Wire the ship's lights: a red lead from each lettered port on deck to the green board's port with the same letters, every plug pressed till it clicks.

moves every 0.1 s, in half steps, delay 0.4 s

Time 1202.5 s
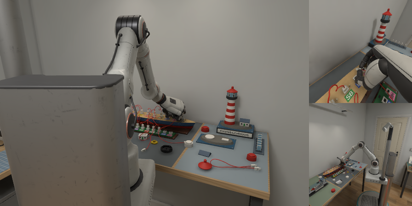C517 R527617562502586550600500497000t526551655i526579657m510563594r486560584l469558576e478492453

Rt500508497
hold
hold
R502508498
R502510498
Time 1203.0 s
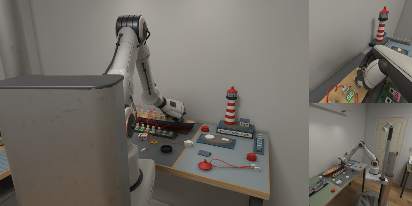C517 R527617562502579561600500497000t526550655i526579657m510564589r486561580l468559573e479492452

hold
R502512498
hold
hold
R502512500
hold
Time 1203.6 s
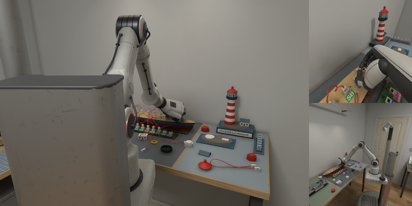C517 R527617562502579562600500497000t526550655i526579657m510564589r486561580l468559573e479492453

R502514500
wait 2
R500508500
R500502498t498508497l501500499
R500496498
R500490498
R502486498
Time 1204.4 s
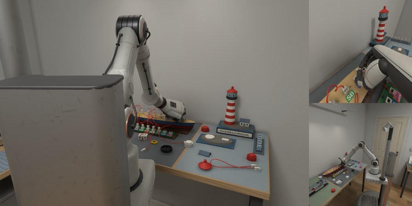C517 R527617562501579562600500498000t526550655i526579656m510564589r486561580l468559573e479492453

R502482496t501507497i501495497
R501484486t501504499i500498499l500500501
R498490472t501503499m500499502r500499502l501499502
R498498450m499499504r500499503l501499503
R499500438496502500500r500499503l501499503
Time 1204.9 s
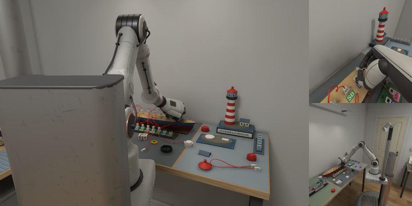C517 R527616562502579561600500497000t523552655i526578657m510564589r486561579l469559572e479491452

R499506456494502500500m500500503
R499510484492500501500t501504498i501497499m500500501
R500516500t501505497i501496498m500500499r499500499l501500499
R500514500t501503498i501498499m500500499
R500512498i500498499m500500501r499500500l501500500
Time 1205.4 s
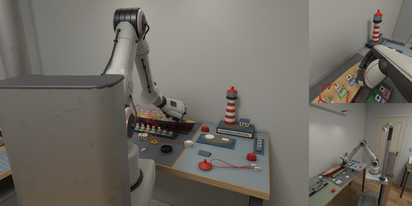C517 R526614552502579561600500497000t524552655i526578657m509563592r486560583l469558575e478486446

R500508498r500500501l500500501
R500504498
Rt500504498
Rt500505498i500497499m500500499r500500499
Rm500501498r500501498l501501498
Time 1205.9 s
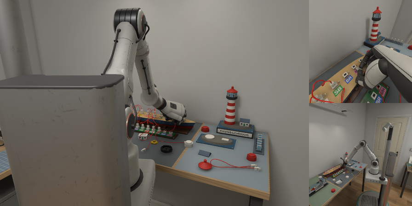C517 R526618551502582558600500497000t524552655i527578657m509563593r485560583l469558575e478487447

R500502498498500498500t501506498i501495498m500501497r500501497
R498498500489500487500m500501497r500501497l500501498
R496496502480502477500t501507497
R496496502478504474500l500501499
R496496502478504474500m500500499
R496496502478504476500
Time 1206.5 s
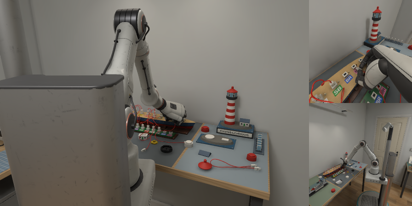C517 R526618551502582557600500497000t524552654i526578656m509564592r486560582l469559574e478487447

R496498500479506482500
R496500500485504489500
R496502500492502497500
R496502498t501506497i501496498r500501499
R496500498t500504498i500498499
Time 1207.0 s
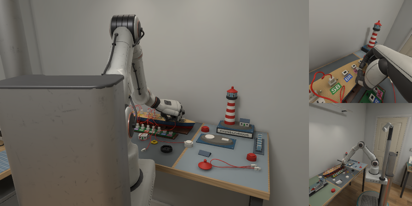C517 R526618550523589539597477497000t524552655i526578656m509564589r486561580l468560573e473492453

R496500498500500502500m500499502r500499501l501499501
R496502498500500504500t501504498i500497499m500499503r500499502l501499502
Rt501503498i500497499m500499503r500499503l501499502
Rt501504498
Ri501496499r499500500
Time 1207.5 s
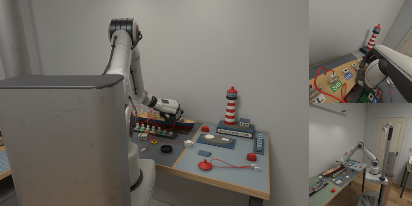C517 R526618550527591532596472497000t524552655i526579656m509564589r486562580l468560572e472494456

Rt501505498m500501499r500501498l501500499
Rt501506497i501495498m500501498l500501498
Ri501494498m500501498r500501498
Rm500501498
Rr499500499
